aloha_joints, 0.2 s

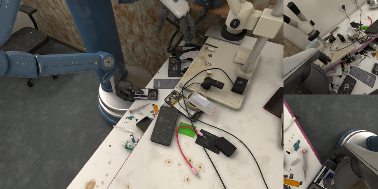R joints -5 57 -67 118 -4 -49 -123, 336 -254 -10, 77 34 -53, -48 -22 -85, 47, tips 21 30 177, 34 99 178, 9 98 178, -15 57 94, -30 55 85. L joints -16 -3 -39 137 -32 -92 23, 417 -5 256, 0 0 -100, -100 0 0, 136, tips 21 16 175, 34 -148 177, 9 -149 178, -14 -57 94, -30 -55 85. Torso joints 539. Camera 739 -696 797, -38 46 -80, 83 54 -9
[-0.274, -0.053, -0.687, 2.384, -0.558, -1.602, 0.408, 1.00, 0.021, 0.016, 0.175, 0.034, -0.148, 0.177, 0.009, -0.149, 0.178, -0.014, -0.057, 0.094, -0.030, -0.055, 0.085, -0.087, 1.000, -1.167, 2.051, -0.064, -0.859, -2.151, 0.35, 0.021, 0.030, 0.177, 0.034, 0.099, 0.178, 0.009, 0.098, 0.178, -0.015, 0.057, 0.094, -0.030, 0.055, 0.085, 0.539]

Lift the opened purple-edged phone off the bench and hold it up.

[-0.275, -0.052, -0.687, 2.383, -0.558, -1.601, 0.409, 1.00, 0.021, 0.015, 0.175, 0.034, -0.148, 0.177, 0.009, -0.149, 0.178, -0.014, -0.057, 0.094, -0.030, -0.055, 0.085, -0.107, 1.010, -1.152, 2.071, -0.076, -0.859, -2.148, 0.30, 0.021, 0.032, 0.177, 0.034, 0.095, 0.178, 0.009, 0.093, 0.178, -0.015, 0.057, 0.094, -0.029, 0.055, 0.085, 0.540]
